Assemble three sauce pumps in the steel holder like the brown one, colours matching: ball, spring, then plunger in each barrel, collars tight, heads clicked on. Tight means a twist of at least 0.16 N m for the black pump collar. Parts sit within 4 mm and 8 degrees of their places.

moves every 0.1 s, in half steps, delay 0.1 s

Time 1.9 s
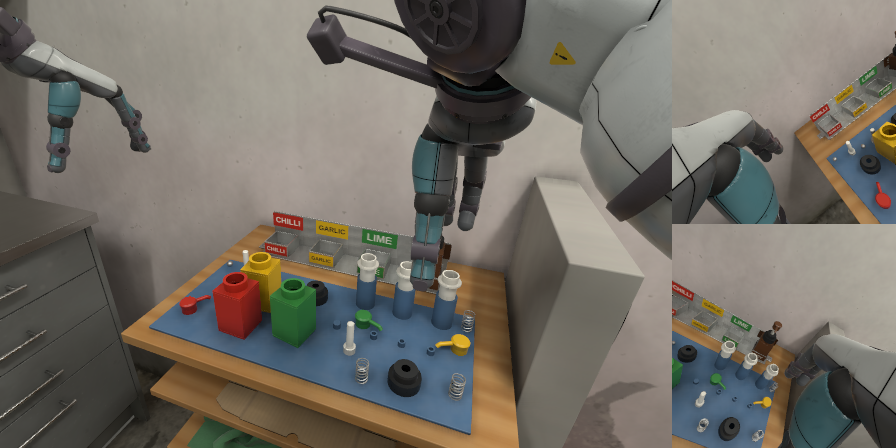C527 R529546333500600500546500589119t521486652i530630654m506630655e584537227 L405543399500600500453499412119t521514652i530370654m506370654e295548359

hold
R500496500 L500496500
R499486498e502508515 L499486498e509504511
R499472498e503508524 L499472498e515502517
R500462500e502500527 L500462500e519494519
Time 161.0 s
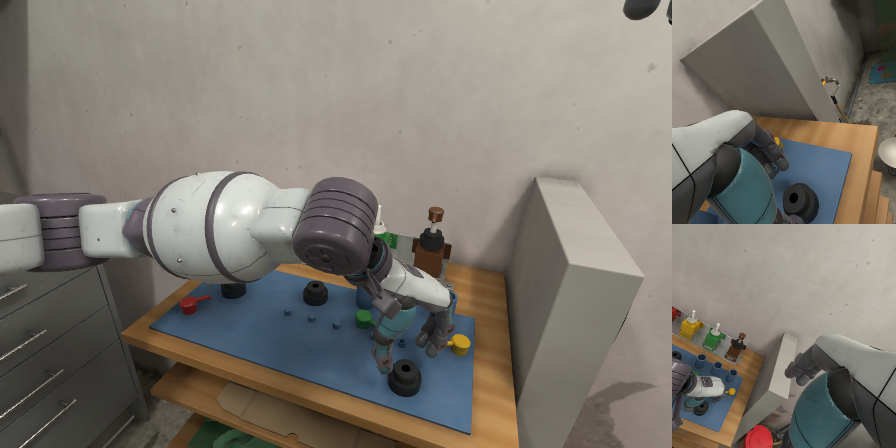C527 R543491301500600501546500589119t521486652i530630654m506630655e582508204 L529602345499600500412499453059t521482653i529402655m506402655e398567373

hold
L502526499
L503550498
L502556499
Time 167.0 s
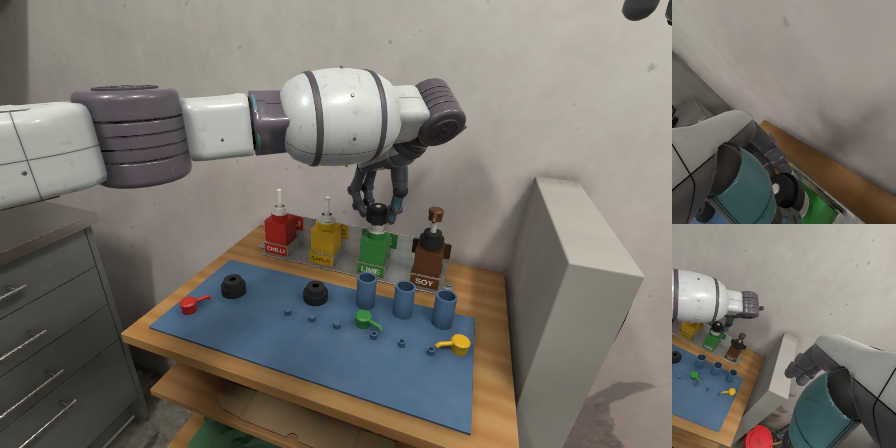C527 R543491301500600501546500589119t521486652i530630654m506630655e582508204 L527582427501600500570500428041t521474653i531414655m506413655e439528363

hold
Lt503473493i498518495
L502502499
L503512501498500501500
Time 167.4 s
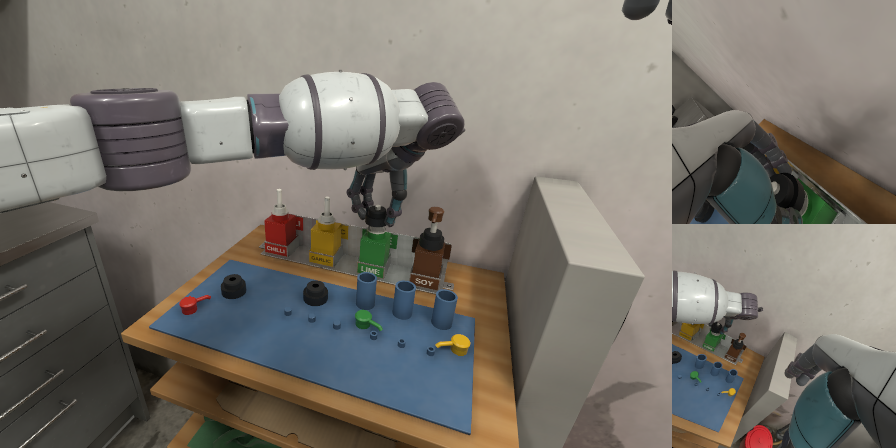C527 R543491301500600501546500589119t521486652i530630654m506630655e582508204 L526583427501600500570500428041t521474653i530414655m506413655e438528363

L503524501498500504500
L502530499
L502528499
L500516500
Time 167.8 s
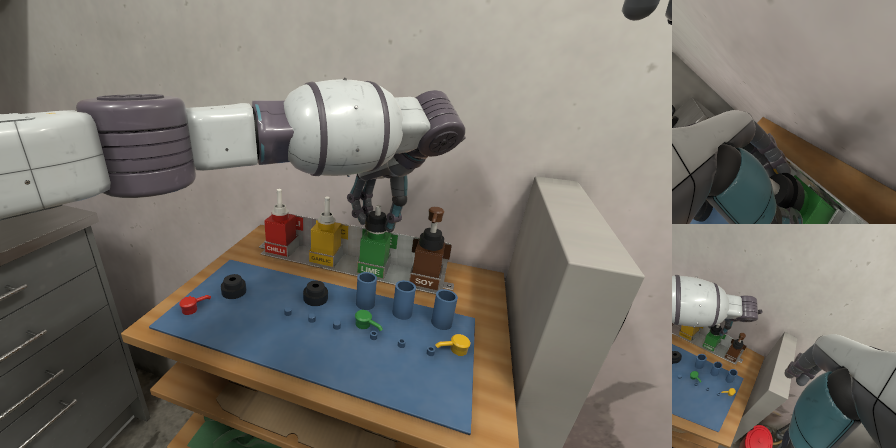C527 R543491301500600501546500589119t521486652i530630654m506630655e582508204 L527587427499600499570500428041t521474653i529413655m506413655e441530361

L500506500
hold
hold
L500504500500534500500e451492535
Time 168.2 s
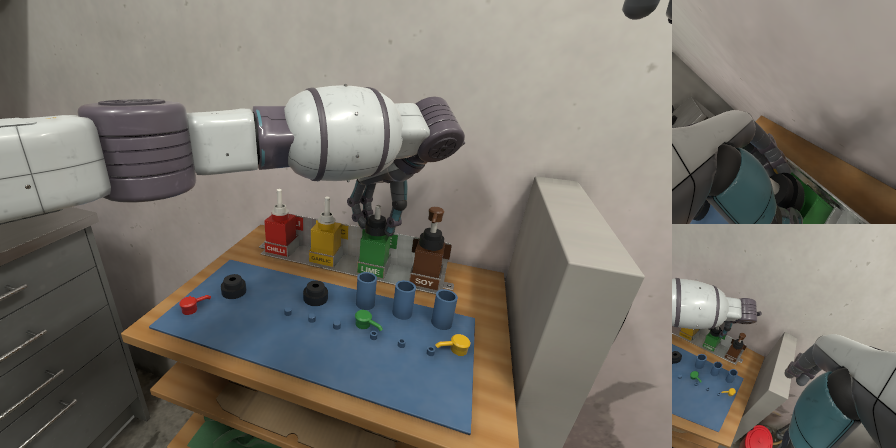C527 R543491301500600501546500589119t521486652i530630654m506630655e582508203 L527588427499600499570500428041t521474653i529413655m506413654e441531361

L500504500500570500500
L497504499499590498500
L496502498498594497500e382496560
L496502498499596498500
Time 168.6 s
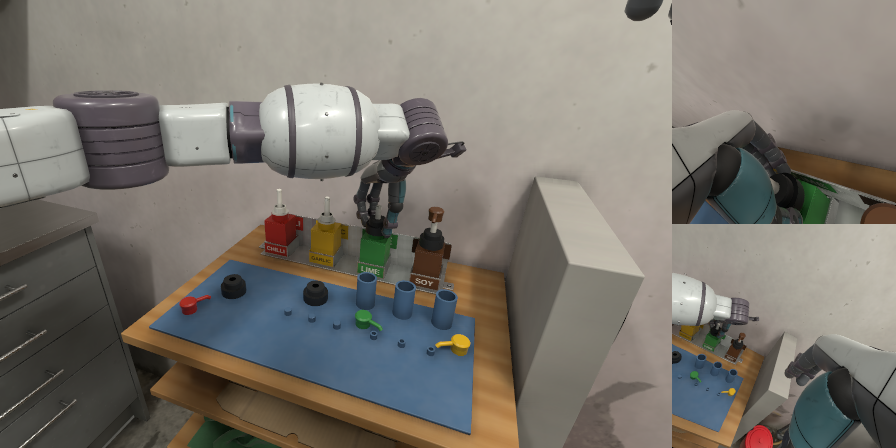C527 R543491301500600501546500589119t521486652i530630654m506630655e582508203 L527588427498600500536500407041t522474653i529413655m506413654e426530370

L497502499499596498500e391500541
L497502499496596498500
L495502499496596498500e412512525
L495502499498592497500
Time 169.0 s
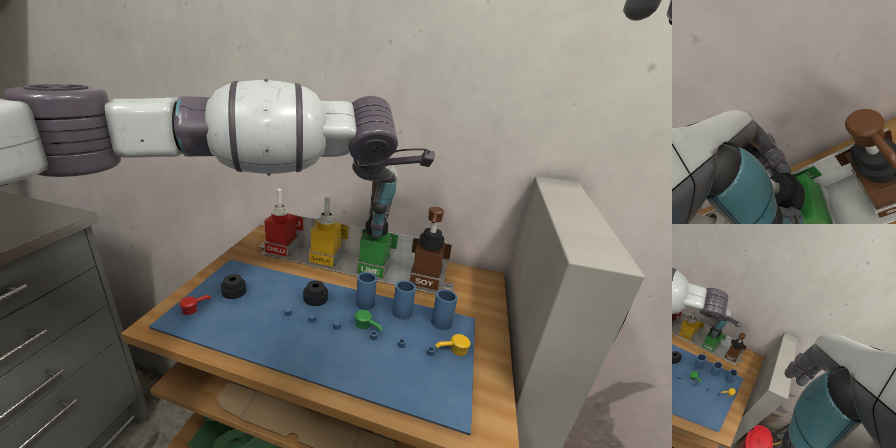C527 R543491301500600501546500589119t521486652i530630654m506630655e582508203 L527589426497600500469499405041t522474653i529413655m506413654e405530379

L496500500498586497500e446506512
L496500500498580497500
L497500502498576497500
L497502499496572498500e499528498
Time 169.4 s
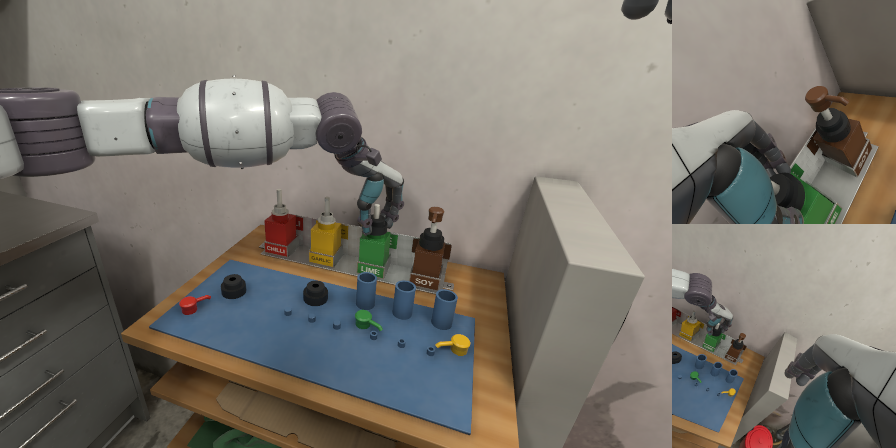C527 R543491301500600501546500589119t521486652i530630654m506630655e582508204 L526588426498600501419498442041t522474653i529413655m506413655e394531381

L497502502496572498500
L497502502497572499500
L497502502497572499500
L498502504498574501500
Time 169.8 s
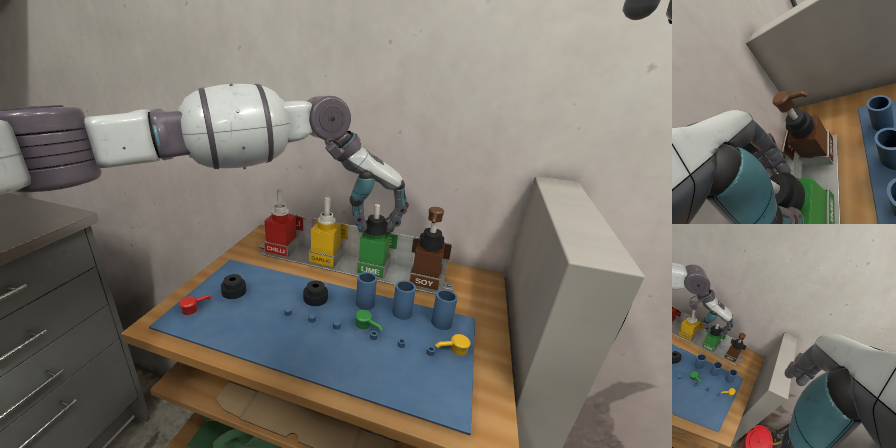C527 R543491301500600501546500589119t521486652i530630654m506630655e582508204 L526589426499600500401499490041t522474653i529413655m506413655e397538380

L498502504498578501500
L498504501498560501500
L499502498498530501500
hold
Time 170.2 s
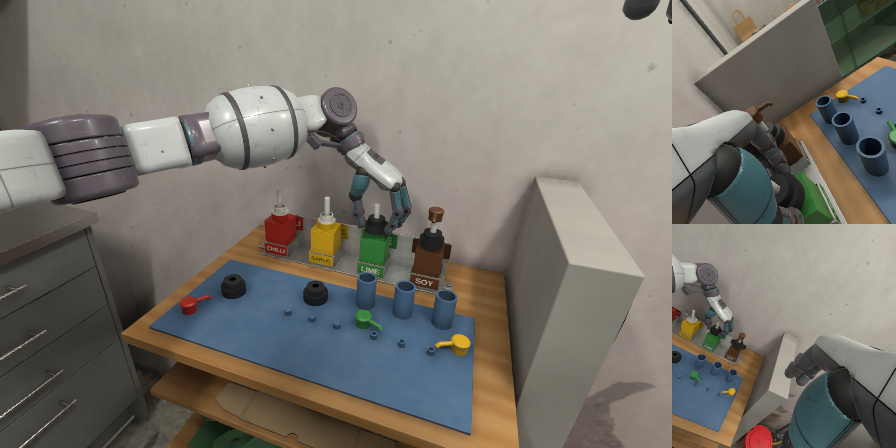C527 R543491301500600501546500589119t521486652i530630654m506630655e582508204 L526589426500600499408500539041t522474653i529413655m506413655e413539375

hold
hold
Lt500473493
Lt500481496i500513497m500506498
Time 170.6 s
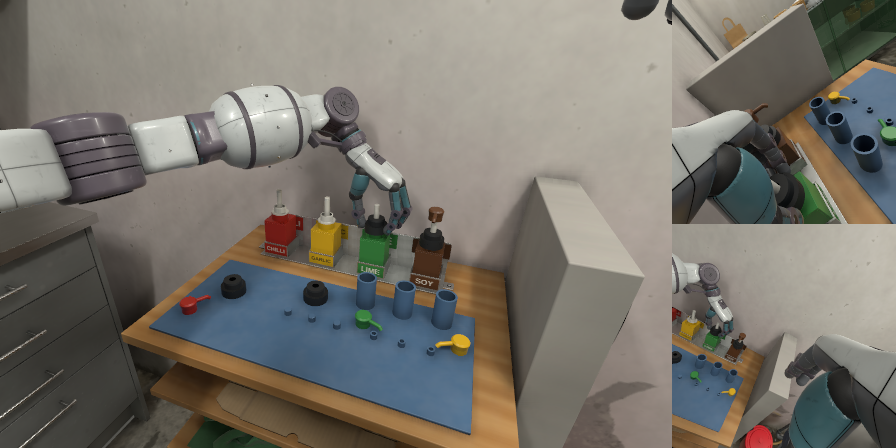C527 R543491301500600501546500589119t521486652i530630654m506630655e582508204 L526588426499600499409500542041t522474653i529413655m506413655e415539375

L498502501501500502500t500494499i500504499m500502499e497492502
L498502501503500501500t501500500i500499500m500499500
Lt500501500
L499500503500498500500t500501500
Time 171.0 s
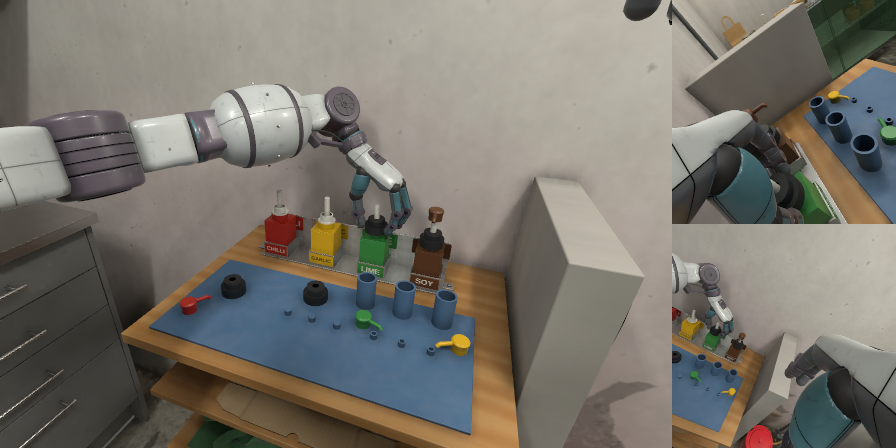C527 R543491301500600501546500589119t521486652i530630654m506630655e582509204 L526589426499600500409499542043t522475653i529412655m506412654e415538375

L501502502500496500500t500501500i499500500m500499500
L501502502500488500500t500503500i500497500m500497500
L500502500500462500500t500507500i500492500m500492500
L500500500500436500500t499506500i501492500
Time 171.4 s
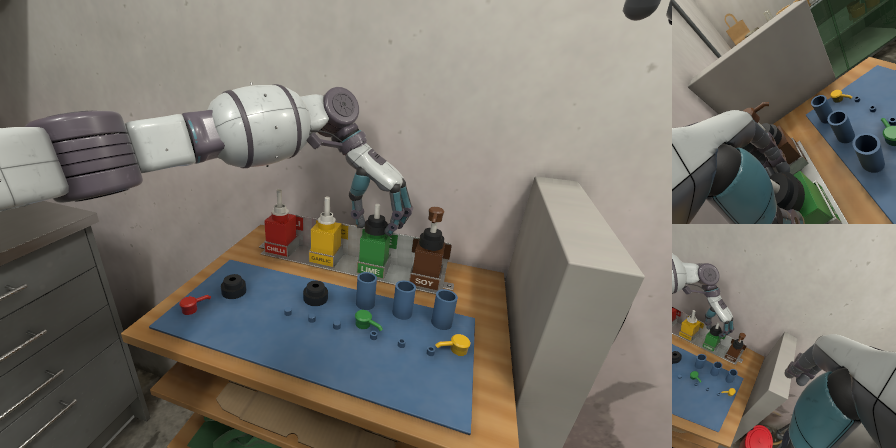C527 R543491301500600501546500589119t521486652i530630654m506630655e582509204 L526589426499600500408499538047t522477653i529410655m506410655e413538376

L497498499502426499500t499502500m500496500e412490525
L501498497502428499500i501499500
L502498496501430497500t500498500i500501500
L505502497501430497500
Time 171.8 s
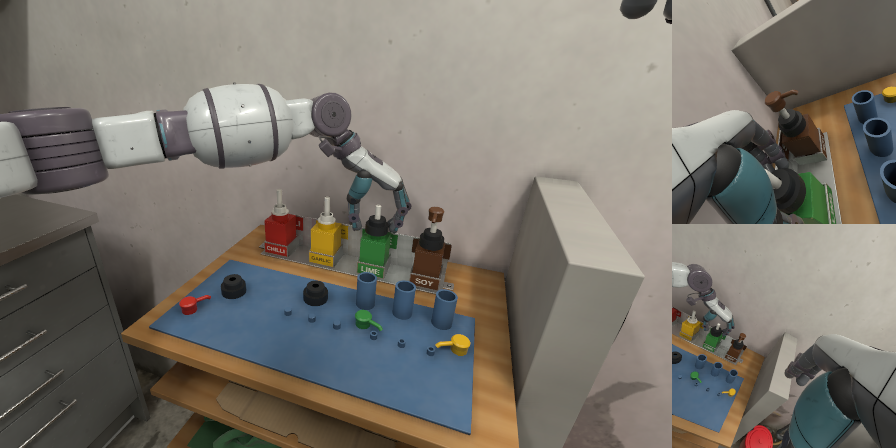C527 R543491301500600501546500589119t521486652i530630654m506630655e582508203 L525589427498600500400498491058t521481653i530402655m506403655e398537380

L503500501502428499500
L502500499502428499500i500501500
L502500499502426499500
L502500499502422499500
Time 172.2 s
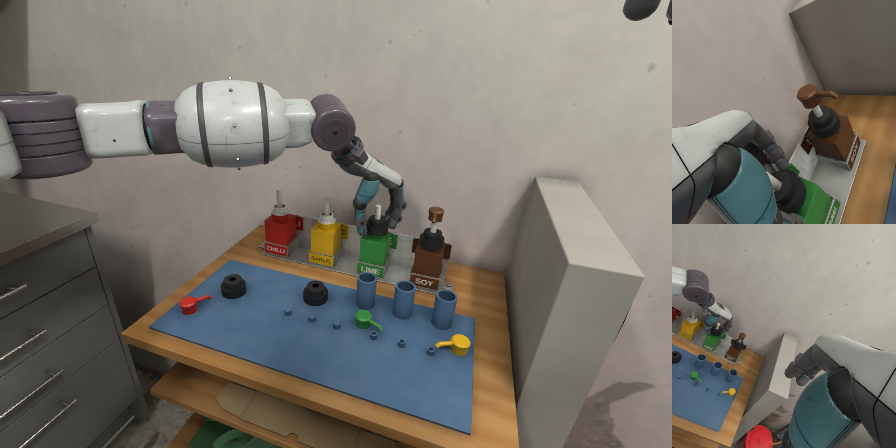C527 R543491301500600501546500589119t521486652i530630654m506630655e582508203 L526589426499600499418498443057t522480653i530403655m506403655e394532382

L503500501503416501500
L504502500501410502500
L504502500502406503500e586488476
L504502500502404503500
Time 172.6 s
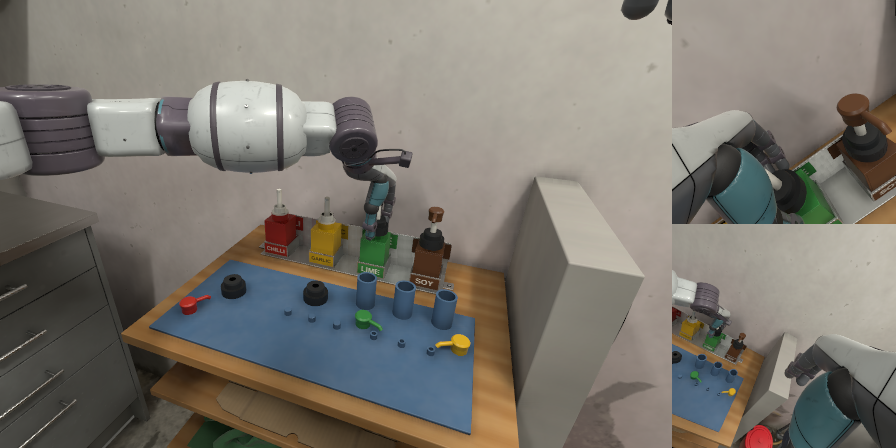C527 R543491301500600501546500589119t521486652i530630654m506630655e582508203 L526589426500600499465499406056t522480653i530404655m506403655e402530380

L502500499502404503500e612496460
L502500499502404503500
L502500499502406503500
L502504499500410504500
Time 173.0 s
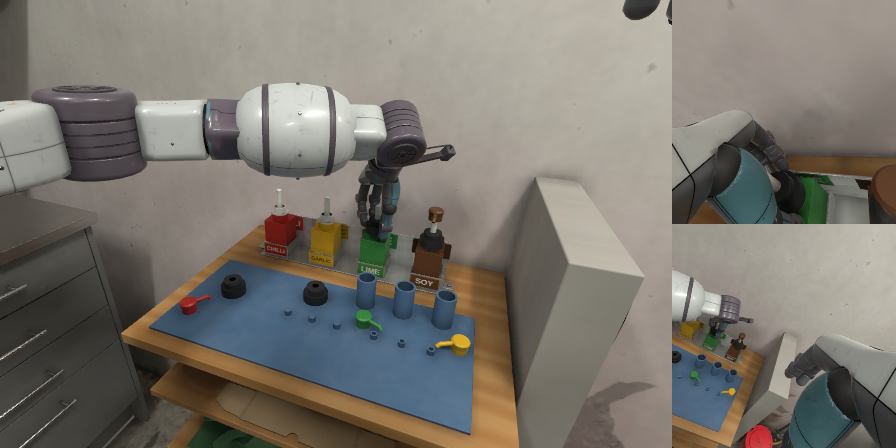C527 R543491301500600501546500589119t521486652i530630654m506630655e582508204 L526589427501600499533499406056t522480653i530404655m506403655e422529372

L502502499501440506500
hold
L499500498
Le502492499
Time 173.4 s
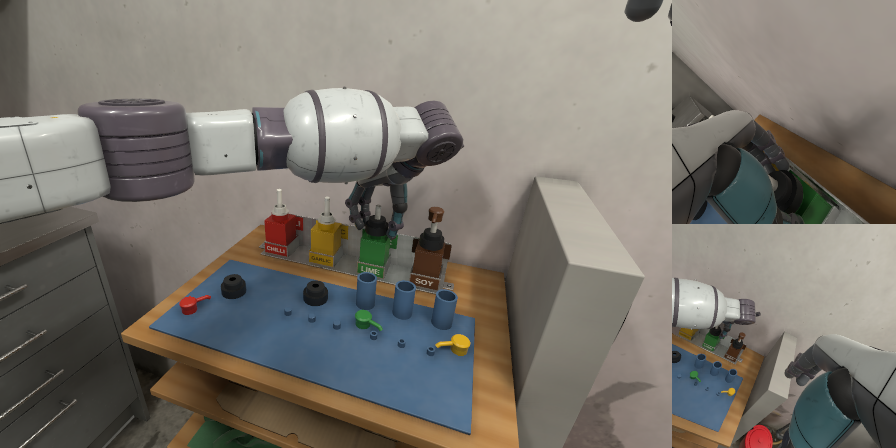C527 R544491301500600500546500589119t521486652i530630654m506630655e582508204 L527590427499600500570500428056t522480653i530404655m506404655e440531362

L499500498500500500500
hold
Lt500499500i500502500m500502500
Lt500495500i500506500m500505500
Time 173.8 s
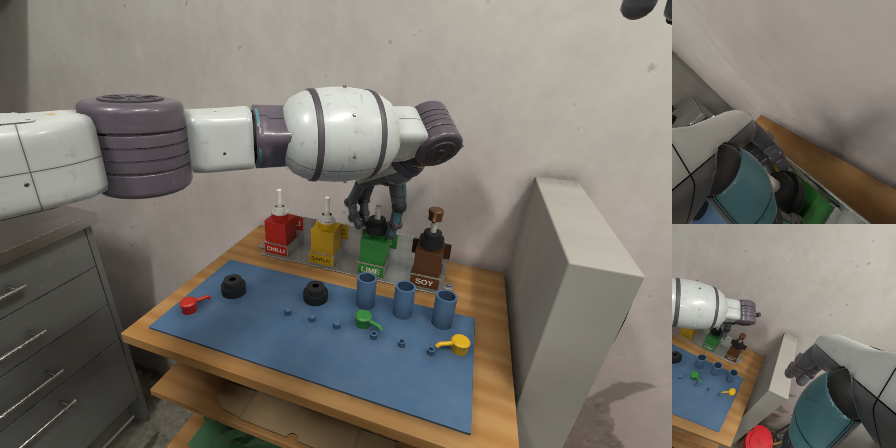C527 R543491301500600501546500589119t521486652i530630654m506630655e582508204 L526590427499600500570501428056t522480653i530404655m506403655e440530362

Lm500505500
Lt500496500i500506500m500505500
Lt500496500i500506500m500505500
Lt500501500i500501500m500505500
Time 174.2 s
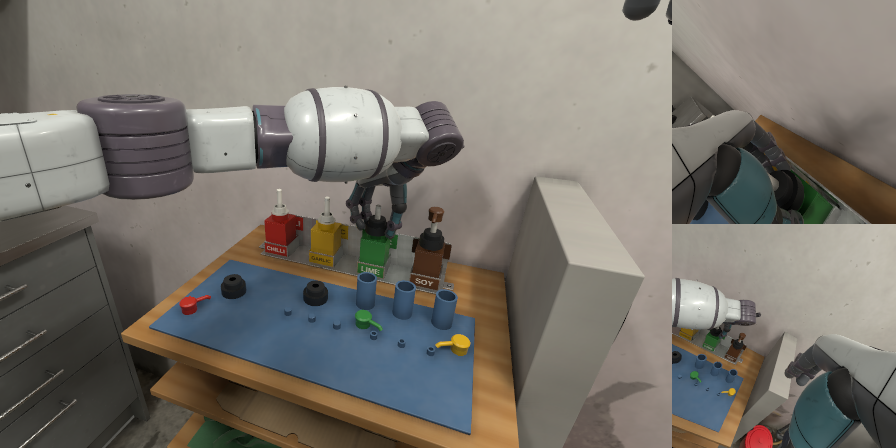C527 R543491301500600501546500589119t521486652i530630654m506630655e582508204 L526590427499600500570501428047t522476653i530410655m506409655e440530362

Lm500505500
Lm500502500
Lt500490499i500508499m500502499
Lt501479496i500514497m500504498
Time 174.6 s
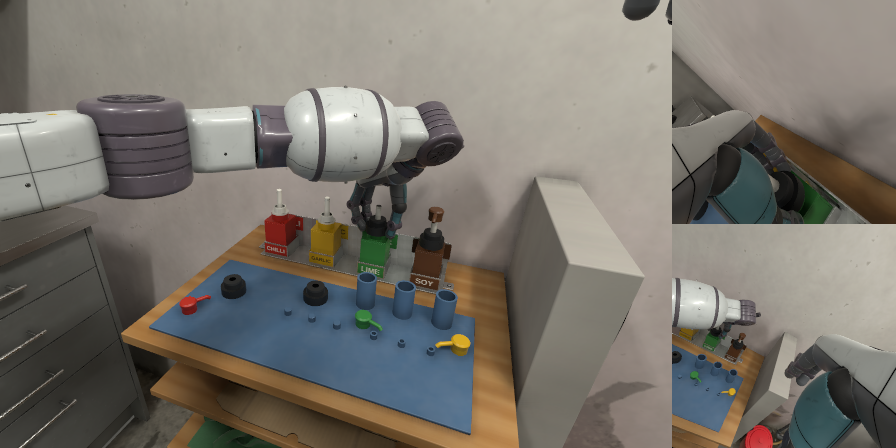C527 R543491301500600501546500589119t521486652i530630654m506630655e582508204 L526590427499600500570501428046t522478653i530411655m506413655e440530362

L500500500500504500500t502471493i500519495m500508497
L500500500500532500500
L500498500499566498500i499519495m501509497
L496498500497588499500e385490565
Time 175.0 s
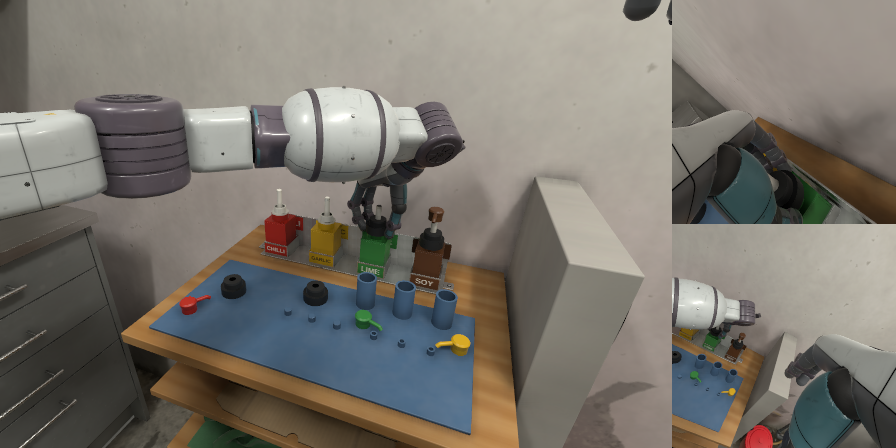C527 R544491301500600501546500589119t521486652i530630654m506630655e582508204 L527590427499600500563501422041t521474653i530413655m505414654e436530364

L497498499497596499500
L499498498499596498500e386494548
L499496498498596497500
L499496498498596497500e400504533
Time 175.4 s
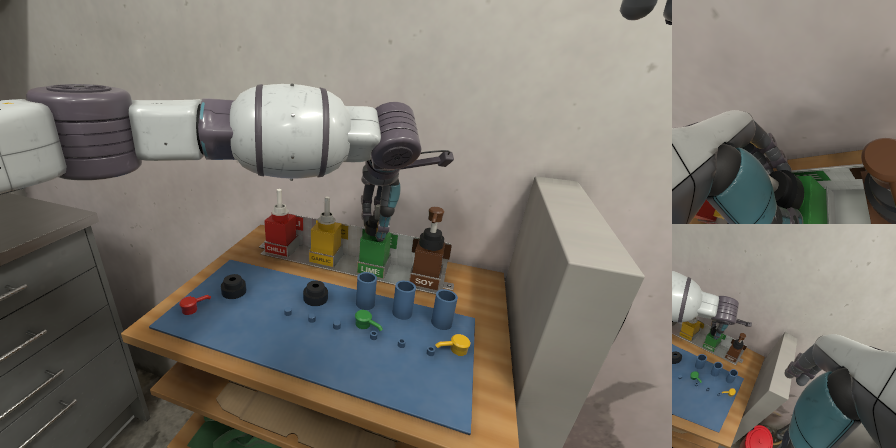C527 R543491301500600501546500589119t521486652i530630654m506630655e582509204 L527590426498600500503500400041t522474653i530413655m506414654e414529376

L497498499498596497500
L497496499498590497500e430510517
L497496499495582496500e451502511
L500496500496576498500
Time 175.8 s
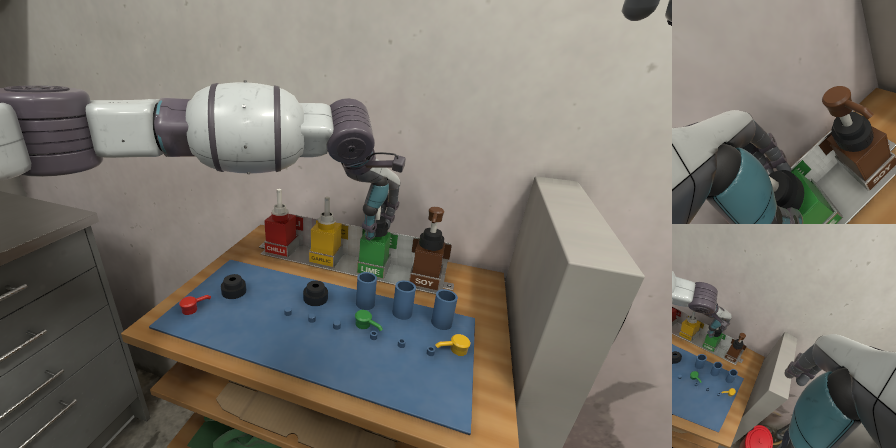C527 R543491301500600501546500589119t521486652i530630654m506630655e582509204 L526590426498600501439499421041t522474653i530413655m506414654e397530381

L500500500496574498500
L498498501498572497500e497528499
L497498502498570497500
L498498501497570499500
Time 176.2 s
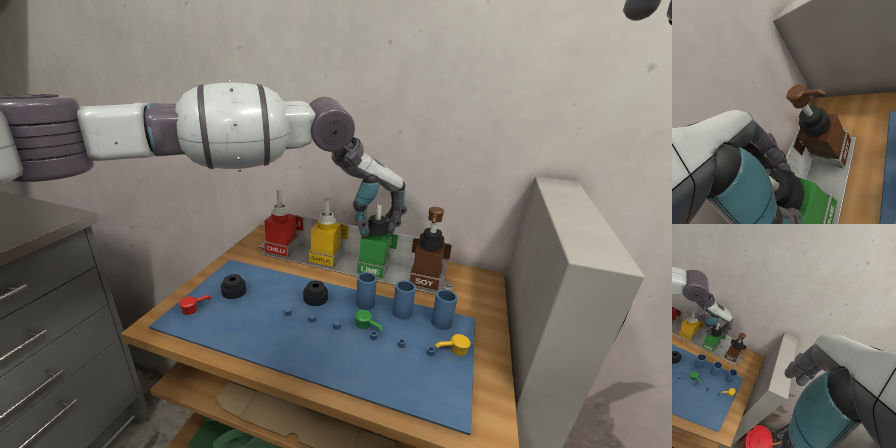C527 R543491301500600501546500589119t521486652i530630654m506630655e582508203 L526590425498600500407499463041t522474653i530413655m506414654e394534381

L500500500497572499500
L502500499497574499500
L501500502498576501500
L500500500498562501500
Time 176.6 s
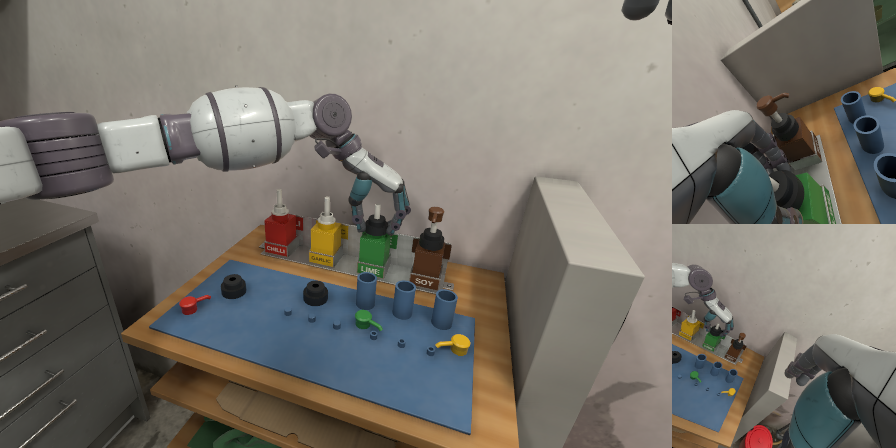C527 R543491301500600501546500589119t521486652i530630654m506630655e582508203 L526590426500600500401500514041t522474653i530413655m506414654e403540379

L501498497498532501500
L499498498
hold
L498498501501500502500
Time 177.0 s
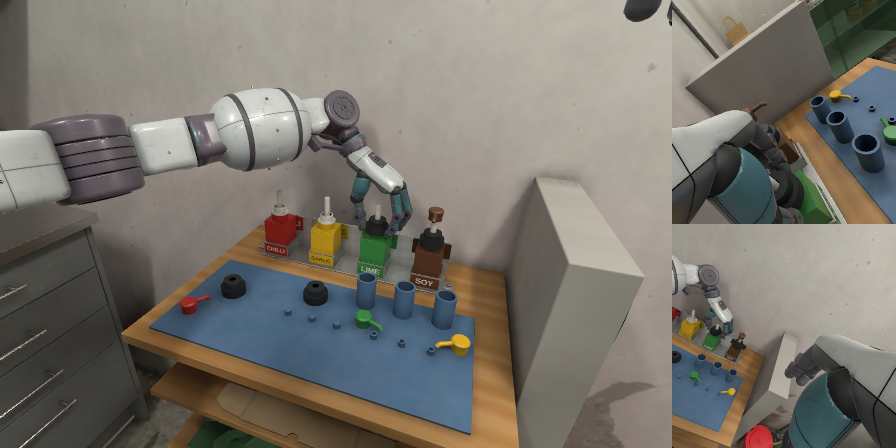C527 R544491301500600501546500589119t521486652i530630654m506630655e582508203 L526590426500600499409500541041t522474653i530413655m506414654e414539375

hold
hold
hold
hold
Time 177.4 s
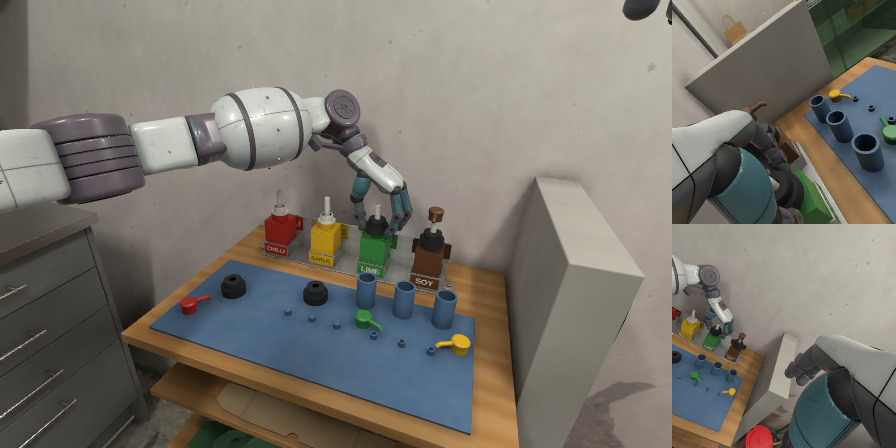C527 R543491301500600501546500589119t521486652i530630654m506630655e582508203 L526590426499600500409499541041t522474653i530413655m506414654e415539375

Lt502477495i500516496m500507498
Lt501490499i500507499m500503500
Lt500501500i499500500m500499500
L499500498502498499500i500499500
L499500498502496499500i500499500e486494508
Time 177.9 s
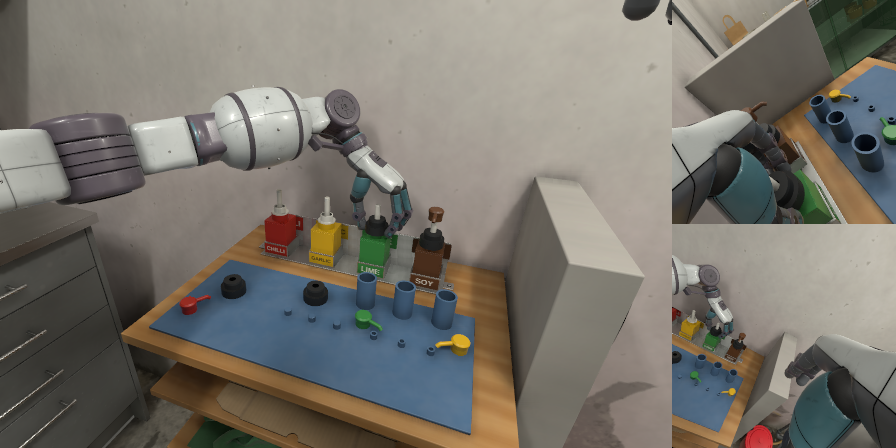C527 R543491301500600501546500589119t521486652i530630654m506630655e582508203 L526590426499600500409499541043t522476653i530412655m506413655e415539375

L500498500500490500500t500500499i500499500m500499500e482494509
L501496502500464500500t500502500i500498500m500498500e452500517
L500500500500438500500t500505500i500493500m500492500
L498496501502428499500t500506500
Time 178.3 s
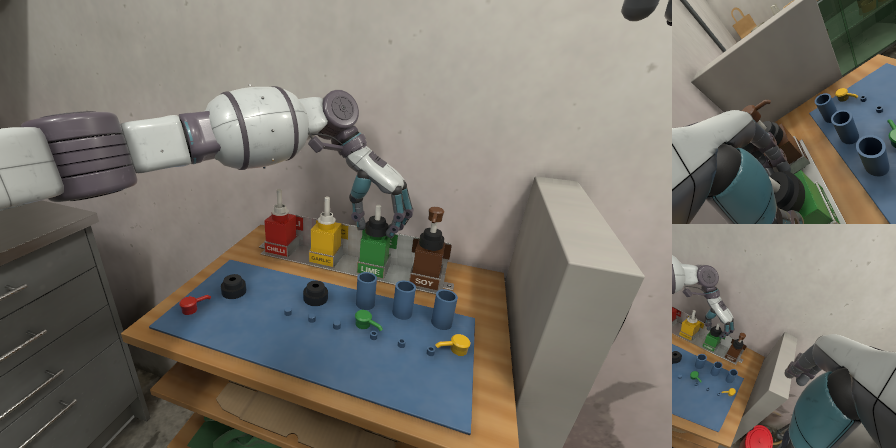C527 R543491301500600501546500589119t521486652i530630654m506630655e582509204 L526590426499600500405499530046t522477653i530410655m506411654e409539377

L499500498501428497500t500503500e431478521
L502498499501428497500t500499500
L502500499501430497500t500498500e466476509
L502498499501432497500
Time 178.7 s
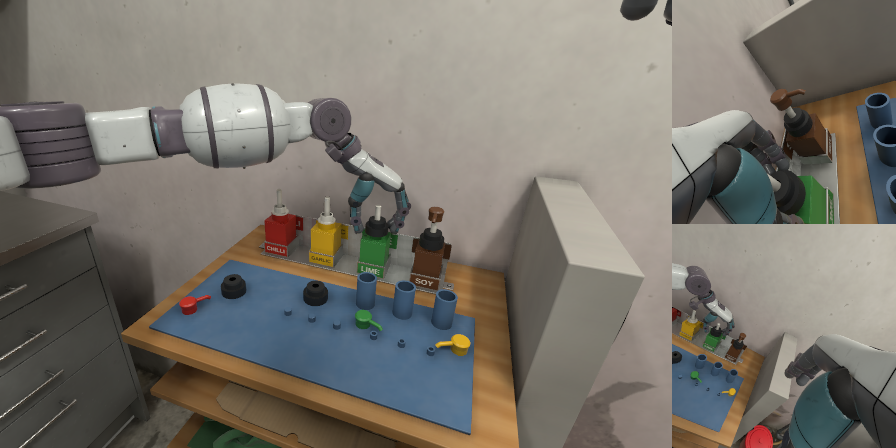C527 R543491301500600501546500589119t521486652i530630654m506630655e582509204 L526590426498600500402499478057t522482653i530404655m506404654e395535381

L502500499502432499500
L500500500502428499500
L501500502503424501500
L502500503501418502500e546480491
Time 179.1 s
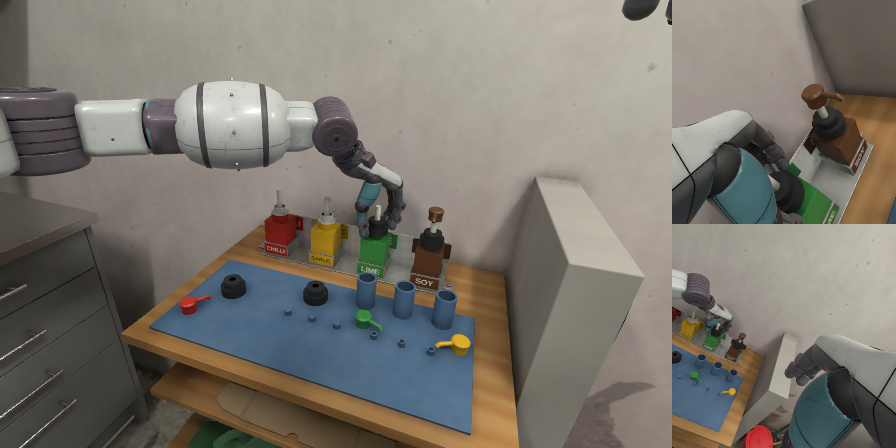C527 R543491301500600501546500589119t521486652i530630654m506630655e582508203 L526590426500600500425499434056t522480653i530404655m506404654e394530381

L503502501501410502500
L503500501501404502500e580486477
L503498501502404503500
L501498502502404503500
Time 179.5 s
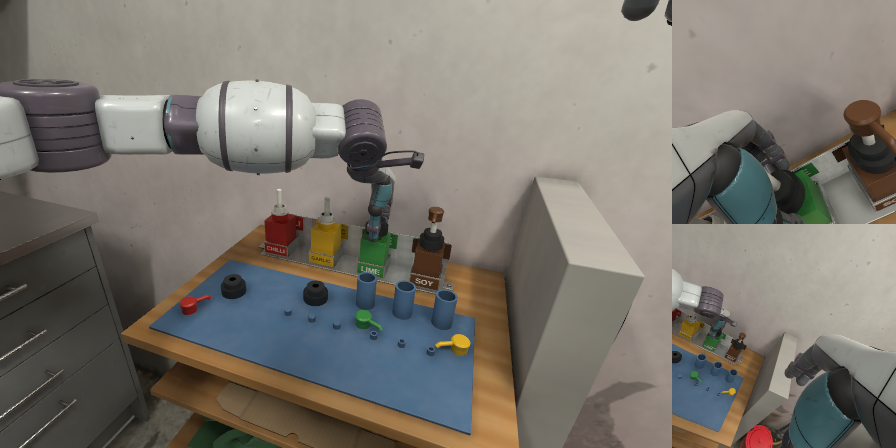C527 R543491301500600500546500589119t521486652i530630654m506630655e582509204 L526590426501600499479499402056t522480653i530403655m506404654e406528379

L503502501502404503500e615504451
L503502501502406503500
L501500502500408504500
L499502498500434504500
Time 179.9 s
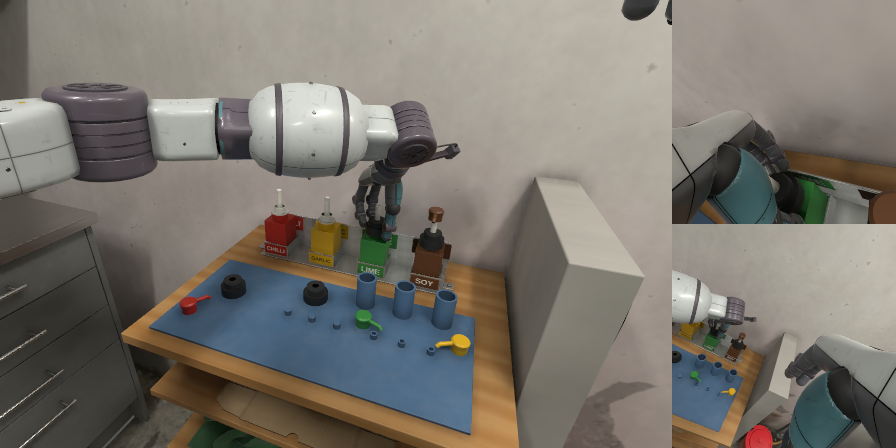C527 R543491301500600500546500589119t521486652i530630654m506630655e582509204 L527590427501600500546499411056t522480653i530403655m506404654e427529370

hold
L497500499502494503500
hold
Li500502499m500501500
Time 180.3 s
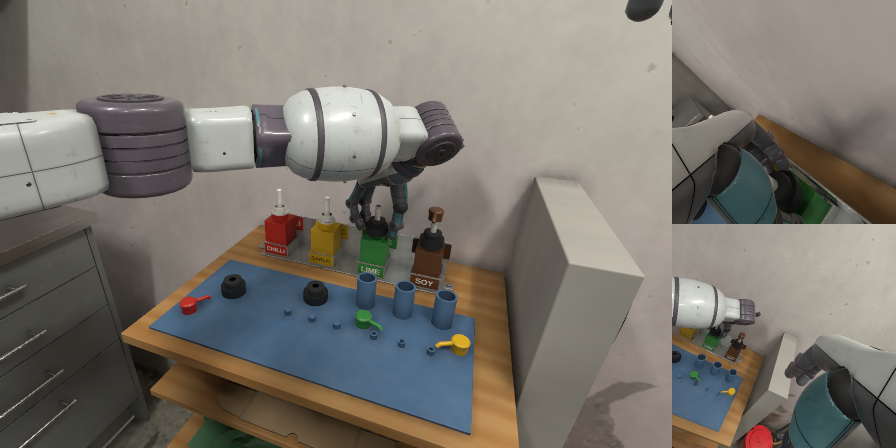C527 R544491301500600501546500589119t521486652i530630654m506630655e583509204 L527590427500600500569500428056t522480653i530403655m506404654e439530362

L502500499t500496500i500505499m500504500
Lt500495500i500506500m500505500
Lm500505500
Lt500496500i500504500m500505500
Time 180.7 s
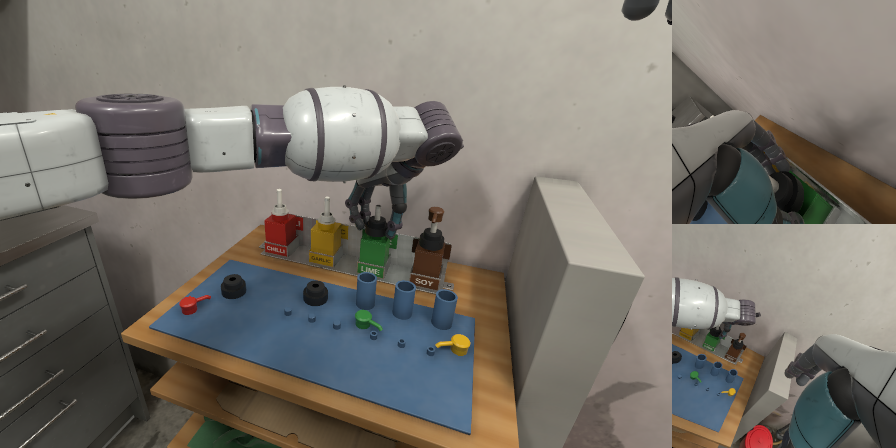C527 R543491301500600501546500589119t521486652i530630654m506630655e582509204 L526590427499600500569501428050t522477653i530408654m506407654e439530362

Li500505500m500505500
Lt500502500i500505500m500505500
Lt500495499i500503499m500501499
Lt501484497i500508498m500503499
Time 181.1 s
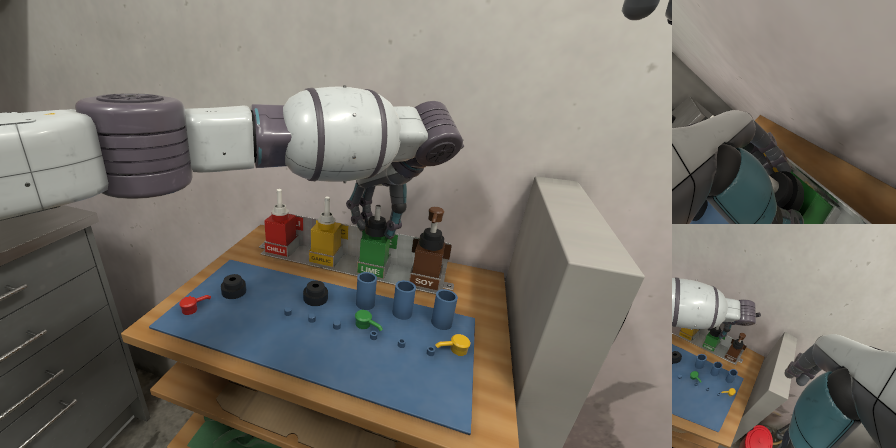C527 R543491301500600501546500589119t521486652i530630654m506630655e582509204 L526590427499600500569501428044t522477653i530412655m506412655e439530362

Lt502473495i500513497m500505498
Lt502474494i499515496m500507498
L500498500500526500500t502474494i499517496m501509497e465490524
L500498500498564501500m501510497
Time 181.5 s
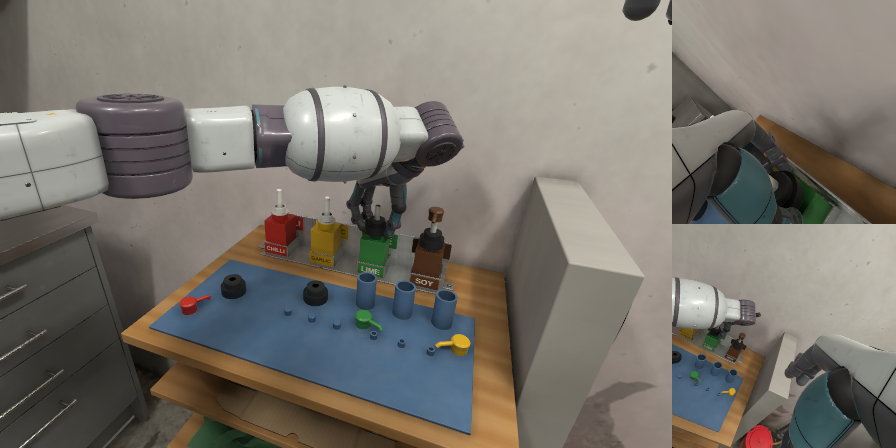C527 R543491301500600501546500589119t521486652i530630654m506630655e583509204 L526590427499600500569501428041t522473653i530412654m505412654e439530362

L497498499498588501500
L496498498499596498500e385488561
L496498498499596498500
L496498498498596497500e391496543
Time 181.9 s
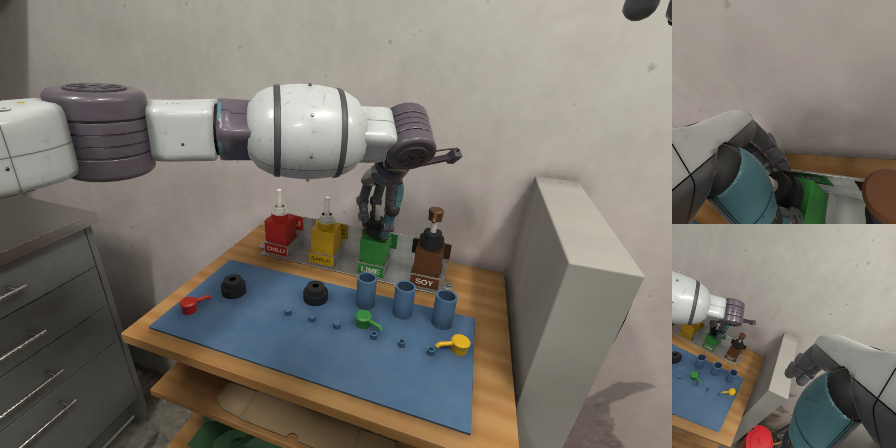C527 R543491301500600501546500589119t521486652i530630654m506630655e582508203 L527590426498600500522501402041t522473653i530412654m506412654e421528373

L498500497496596498500
L497498499498596497500e411508526
L497498499498590497500
L497496499498584497500e446504512
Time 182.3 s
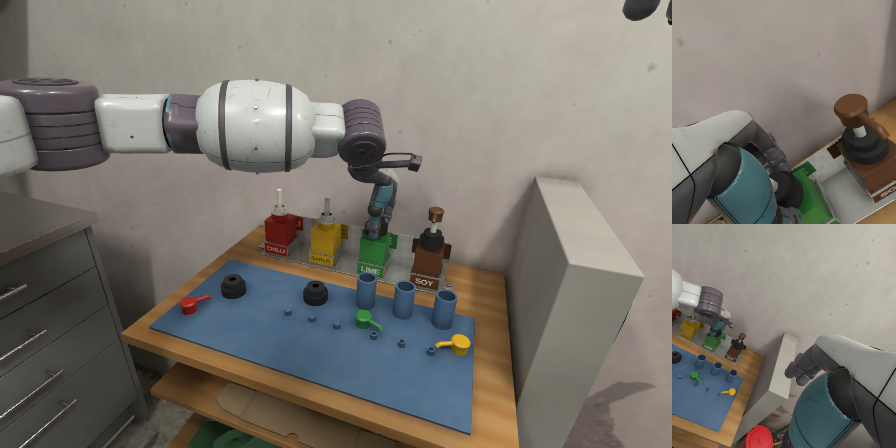C527 R543491301500600501546500589119t521486652i530630654m506630655e582509203 L527590426497600500454499411041t522473653i530412654m506412654e401528380

L499498498496578498500
L498496501498572497500
L498500501496570498500
L497500502497570499500e510528496
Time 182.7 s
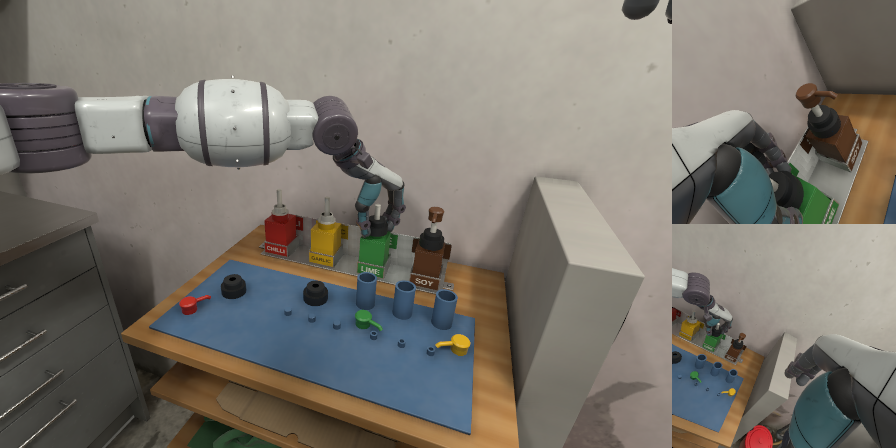C527 R543491301500600501546500589119t521486652i530630654m506630655e582508203 L526590425498600501414499450041t522473653i530412654m506413654e394531382

L498500501497570499500
L498500501497570499500
L499500498497574499500
L498500501498576501500
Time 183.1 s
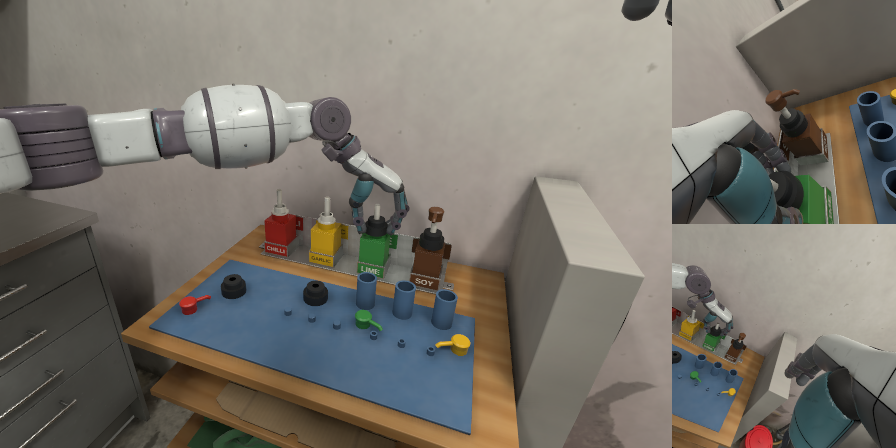C527 R543491301500600501546500589119t521486652i530630654m506630655e582508204 L526590426499600500400499498041t522473653i530412654m506413654e398537380

L500500500498566501500
L502500499498538501500
hold
L497498499501502502500
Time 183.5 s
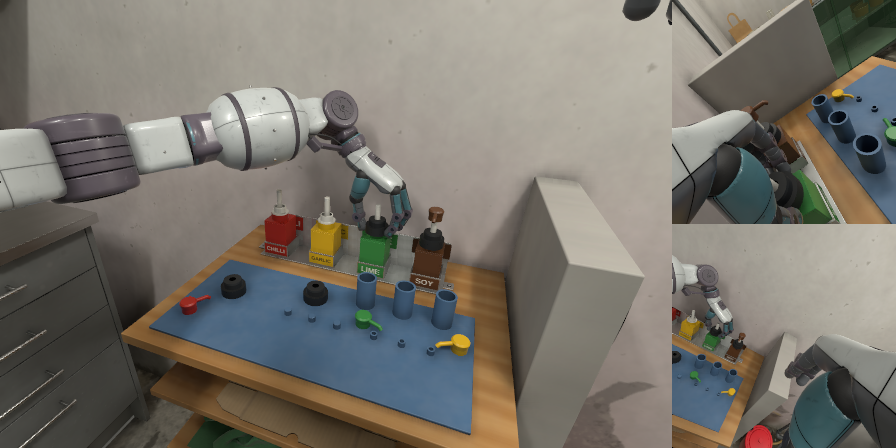C527 R544491301500600501546500589119t521486652i530630654m506630655e582508204 L526590426500600500408500540041t522474653i530412654m506413654e413539375

hold
hold
hold
hold
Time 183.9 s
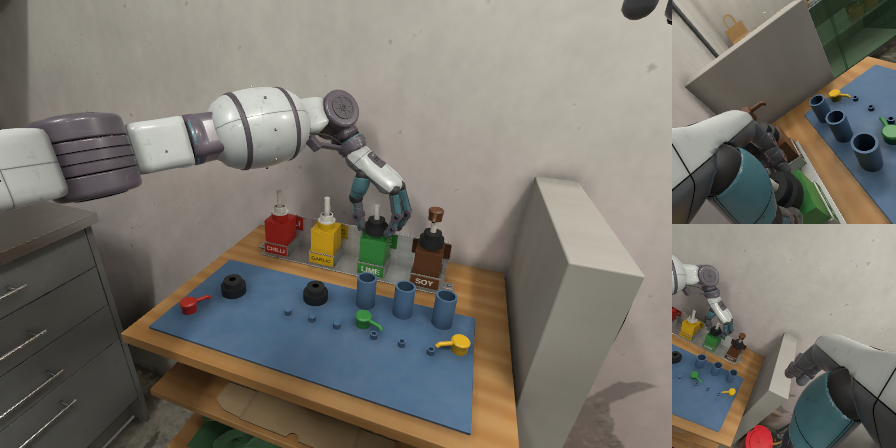C527 R543491301500600501546500589119t521486652i530630654m506630655e582508204 L526590426499600500409499541041t522474653i530412654m506413654e413539375

hold
Lt501477495i500515497m500508498
Lt500489498i500507499m500504499
Lt500501500i499500500m501500500
Li499500500m500499500
L500500500500496500500i500499500m500499500
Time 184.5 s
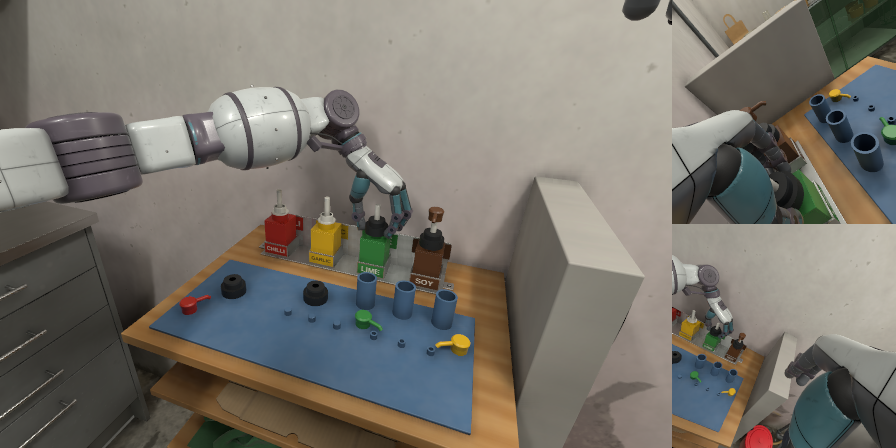C527 R543491301500600501546500589119t521486652i530630654m506630655e582508204 L526590426499600500409499541044t522475653i530411655m506412654e413539375

L500500500500490500500t500500499i500499500m500499500
L500498500501464502500t500501500i500498500m500498500
L498498501501438502500t500505500i500494500m500494500
L497498499502428499500t500506501i500494500m500493500
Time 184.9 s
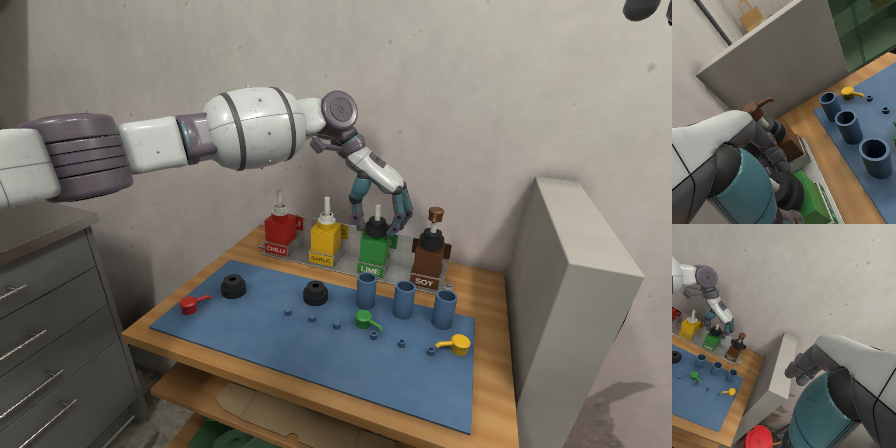C527 R544491301500600501546500589119t521486652i530630654m506630655e582508204 L526590426498600500403498524047t522477653i530409655m506410655e409539377

L499498498501428497500t500503500i500495499m500495500e428480520
L502498499501430497500i500498500
L503500501501430497500
L502500499502430499500e482482504
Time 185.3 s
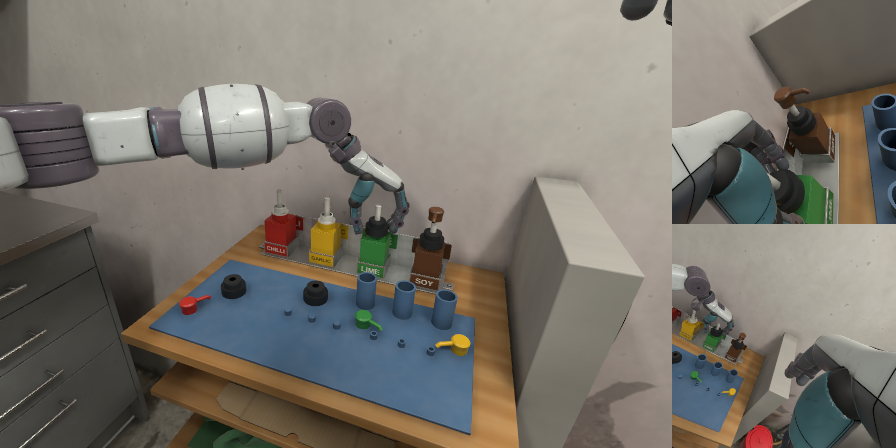C527 R543491301500600501546500589119t521486652i530630654m506630655e582509204 L526590426498600500404498472057t522480653i530403655m506404655e395536381

L500500500502428499500i500501500
L500500500502424499500
L501502502503420501500e532478495
L503500501503414501500
